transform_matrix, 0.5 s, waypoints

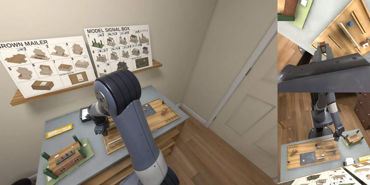R 448 116 126, 0 -1 -100, 86 -51 0, 16. Base. Camera 16 111 755, 68 -39 -62, -50 -87 0
matrix: 0.509 0.860 -0.002 0.448 0.860 -0.509 -0.008 0.116 -0.008 0.003 -1.000 0.126; gripper: 0.016
base: 0.000 0.000 0.000

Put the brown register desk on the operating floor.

matrix: 0.004 1.000 0.000 0.464 1.000 -0.004 -0.009 0.308 -0.009 0.000 -1.000 0.164; gripper: 0.010
